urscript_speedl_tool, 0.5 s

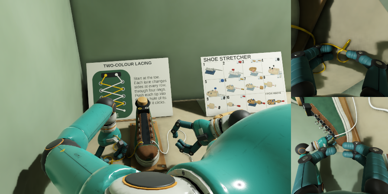R 81 501 677, -79 50 35, 43 86 -27, 13, tips 0 -15 130, 12 14 130, -12 14 130. L -158 612 712, 0 100 -1, -79 -1 -61, 29, tips 0 24 129, 12 -23 130, -12 -21 130. Base. Camera 613, -2 44 90, 100 5 0

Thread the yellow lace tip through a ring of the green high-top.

speedl(in_tool([0.000, 0.000, 0.000, 0.00, 0.00, 0.00]), a=5) # right
rq_move(229) # right
set_thumb([0.000, 0.000, 0.000]) # right
set_index([0.000, 0.000, 0.000]) # right
set_middle([0.000, 0.000, 0.000]) # right
speedl(in_tool([0.000, 0.000, 0.000, 0.00, 0.00, 0.00]), a=5) # left
rq_move(179) # left
set_thumb([0.000, -0.009, -0.002]) # left
set_index([0.000, -0.001, 0.001]) # left
set_middle([0.000, 0.000, 0.000]) # left
set_base([0.000, 0.000, 0.000])
